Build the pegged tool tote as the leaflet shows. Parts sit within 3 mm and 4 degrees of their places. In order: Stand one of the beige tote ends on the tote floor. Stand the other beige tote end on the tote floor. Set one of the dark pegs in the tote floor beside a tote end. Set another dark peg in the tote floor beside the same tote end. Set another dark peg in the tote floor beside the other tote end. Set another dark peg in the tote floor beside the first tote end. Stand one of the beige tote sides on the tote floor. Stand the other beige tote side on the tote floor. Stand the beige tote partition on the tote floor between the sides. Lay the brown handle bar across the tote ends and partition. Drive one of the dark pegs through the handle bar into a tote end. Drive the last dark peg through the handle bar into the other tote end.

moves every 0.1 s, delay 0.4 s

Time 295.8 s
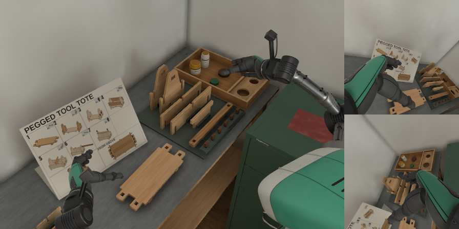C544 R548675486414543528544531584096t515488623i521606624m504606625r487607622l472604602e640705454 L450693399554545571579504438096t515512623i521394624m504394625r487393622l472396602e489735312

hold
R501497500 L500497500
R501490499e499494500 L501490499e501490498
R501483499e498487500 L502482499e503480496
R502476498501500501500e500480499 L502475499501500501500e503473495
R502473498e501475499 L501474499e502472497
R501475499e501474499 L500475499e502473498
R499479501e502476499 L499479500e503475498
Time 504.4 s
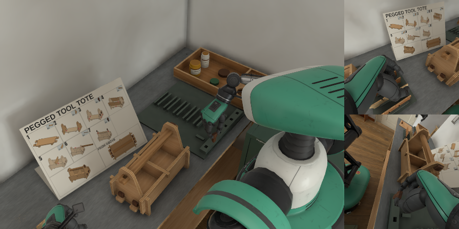C544 R538747477508599491416502446008t516530624i518561625m506545562r490542556l478541551e634695478 L429732380537587533564501424020t515478624i515429625m506456574r490460566l479461560e478668282

R465482464500516500500
R464482465500516500500
R464481465500516501500
R464482465500516501500
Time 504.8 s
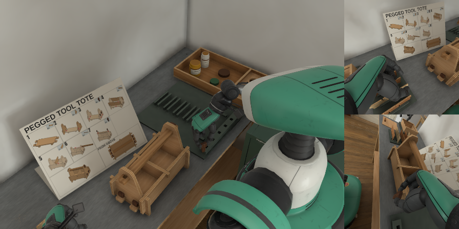C544 R526740459505599490405501467008t516530624i518561625m506545562r490542556l478541551e630699478 L429732380537587533564501424020t515478624i515429625m506456574r490460566l479461560e478668282

R464482465500515500500
R464482465500515500500
R464482465500516500500
R464483466500516500500
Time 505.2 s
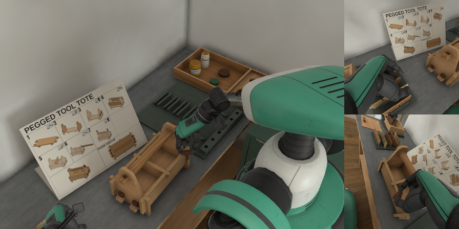C544 R510732444502599489400501491008t517530624i518561625m506545562r490542556l478541551e612711476 L429732380537587533564501424020t515478624i515429625m506456574r490460566l479461560e478668282

R464482465500515501500
R464482465500515501500e443487479
R463483467500516500500e445472486
R461485472501516500500e449462490
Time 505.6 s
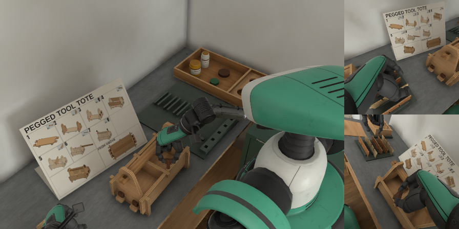C544 R493725428500599488401502515008t517530624i518561625m506545562r490542556l478541551e586717469 L429732380537587533564501424020t515478624i515429625m506456574r490460566l479461560e478668282

R459489489501516500500e459458495
R458495507500516500500e471465497
R464504516499513501500t504520493e484482496
R475513517499509501500
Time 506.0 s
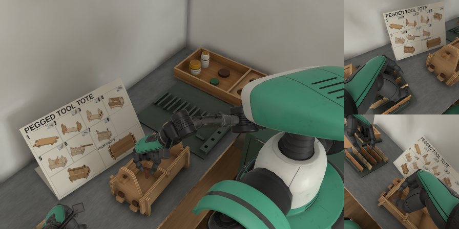C544 R477717414497599489407501537008t517530624i518561625m506545562r490542556l478541551e561712461 L429732380537587533564501424020t515478624i515429625m506456574r490460566l479461560e478668282

R487518513499505501500
R496519507
R500512503500501500500
hold
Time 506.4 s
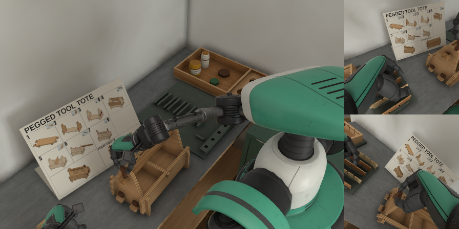C544 R460717416495599491417501556008t518530624i518561625m506545562r490542556l478541551e547697458 L429732380537587533564501424020t515478624i515429625m506456574r490460566l479461560e478668282

hold
hold
R501501502503500498500
R502503504506499496500
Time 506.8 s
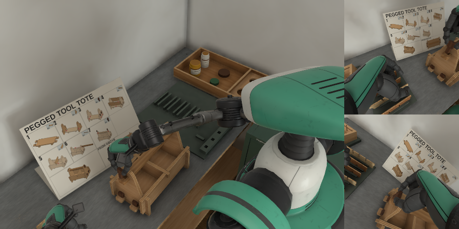C544 R458723419495599490419501559008t519530624i518561625m506545562r490542556l478541551e547700458 L429732380537587533564501424020t515478624i515429625m506456574r490460566l479461560e478668282

R502503504506499495500t501520493
R502503505505500496500
R502504504
R502506503500500500500
R502507502498500501500
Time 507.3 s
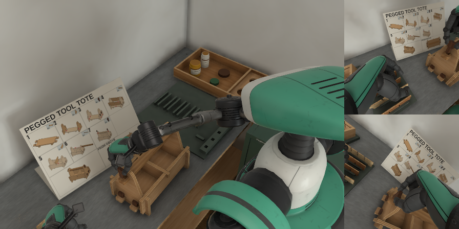C544 R458723420498600495419501559008t519530624i518561625m506545562r490542556l478541551e546699457 L429732380537587533564501424020t515478624i515429625m506456574r490460566l479461560e478668282

R502506502498500502500
R501504501
hold
hold
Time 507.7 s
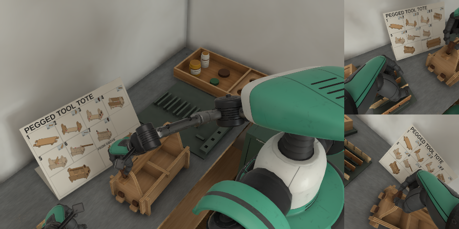C544 R459725422501600499419502559008t518530624i518561625m506545562r490542556l478541551e546698457 L429732380537587533564501424020t515478624i515429625m506456574r490460566l479461560e478668282

hold
R501502501497500502500
R501505502494500504500
R501508502494500503500t500520493
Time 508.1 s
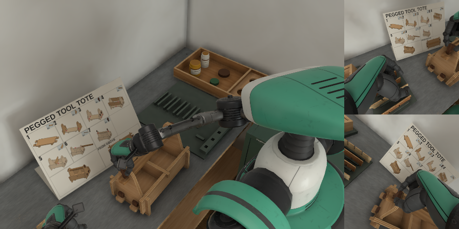C544 R460727422499600497419501559008t518530624i518561625m506545562r490542556l478541551e548700458 L429732380537587533564501424020t515478624i515429625m506456574r490460566l479461560e478668282

R501510501497500502500
R501509501
R501507500499500501500
hold
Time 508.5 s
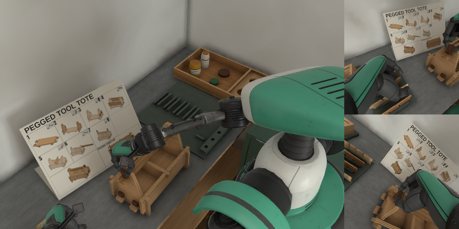C544 R460729423496600492419502559008t518530624i518561625m506545562r490542556l478541551e550702459 L429732380537587533564501424020t515478624i515429625m506456574r490460566l479461560e478668282

hold
hold
hold
Rt501515495i501484494
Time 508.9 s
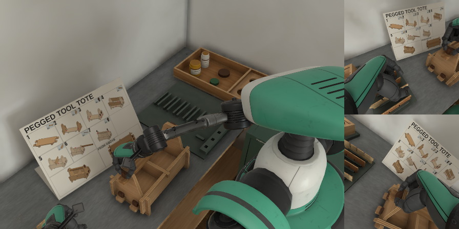C544 R460733423494599489419502559008t517530624i518561625m506545562r490542556l478541551e553704460 L429732380537587533564501424020t515478624i515429625m506456574r490460566l479461560e478668282

Rt500505499i500495499
Rt500499500i500501500
Rt500499500i501501500
Rt500499500i501501500
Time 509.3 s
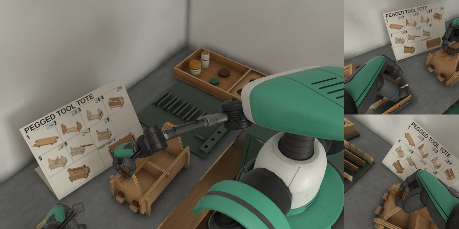C544 R460733423494599489419501559008t517530624i518561625m506545562r490542556l478541551e553705460 L429732380537587533564501424020t515478624i515429625m506456574r490460566l479461560e478668282

Rt500498500i501502500
Rt500494500i500506500m500499502r500499501l500499501
Rt498490500i498509500m500499506r500497503l501498503
Rt498493500i498508500m500498507r500499506l501498505
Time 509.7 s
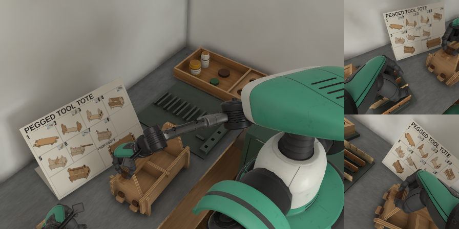C544 R460733423494599489419501559011t517528624i518564625m506545562r490542556l478541551e553705460 L429732380537587533564501424020t515478624i515429625m506456574r490460566l479461560e478668282

Ri498505500m500499507r500499505
Rm500500506
Rr500500502l500500502
R500499500t498500500r500500502
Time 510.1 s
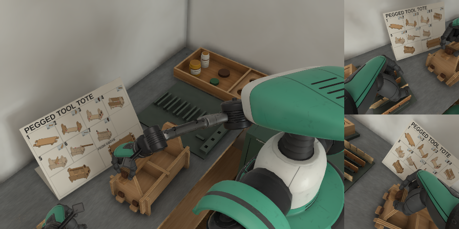C544 R460732423494599489419501559021t516521624i517571625m506544566r490540558l479540553e553705460 L429732380537587533564501424020t515478624i515429625m506456574r490460566l479461560e478668282

R499492498r500500502l500500502
R497484496r500500502l500500502e492490499
R497475496r500500502
R500470500t501500500
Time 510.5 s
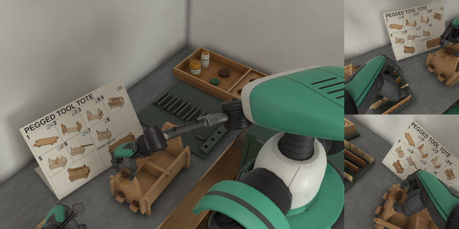C544 R460733423494599489419501559024t516519624i516574625m506543573r490540563l479539557e553705460 L429732380537587533564501424020t515478624i515429625m506456574r490460566l479461560e478668282

R509473517499500502500
R518480534499500504500
R523487545498500505500
R525491548498501505500e540503531
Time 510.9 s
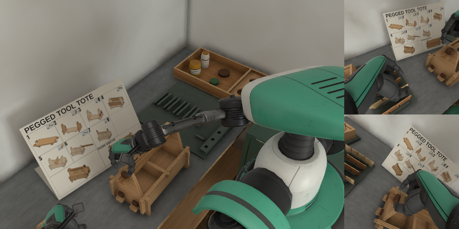C544 R459724422494599489419501559024t514519624i516574625m506543574r490540566l478539559e550701460 L429732380537587533564501424020t515478624i515429625m506456574r490460566l479461560e478668282

R525493548498501505500m500500501e544502529
R525494547498500505500e545501526
R524494547498500505500e546500522
R524494547498501505500e547498518
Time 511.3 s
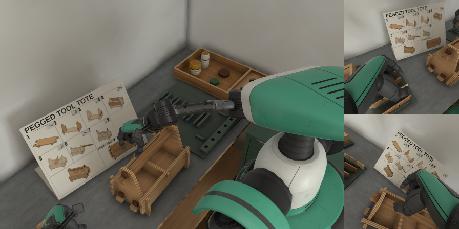C544 R467716436488598487419497559024t515519624i516574625m506543574r490540566l478539559e558701469 L429732380537587533564501424020t515478624i515429625m506456574r490460566l479461560e478668282

R524492548498501506500e547495515
R525493548498501506500e547493513
R525494547498500505500
R524493547498500505500
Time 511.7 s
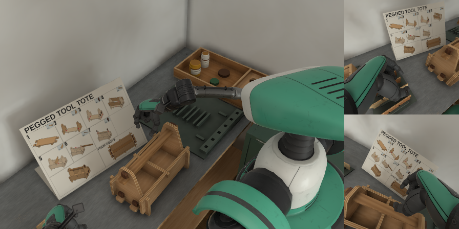C544 R477713457479597485420492560024t515519624i516574625m506543574r490540566l478539559e578701480 L429732380537587533564501424020t515478624i515429625m506456574r490460566l479461560e478668282

R524493548498501506500
R524494548498501506500
R524494548497501505500
R524494547497501505500
